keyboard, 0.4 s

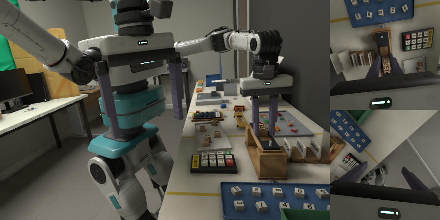R -49 137 390, 0 100 0, -88 -1 -47, 128. L 272 275 578, 1 100 0, -98 0 19, 32. Base. Camera 378, -3 29 96, 99 12 0

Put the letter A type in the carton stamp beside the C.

L> r14 w1 z4
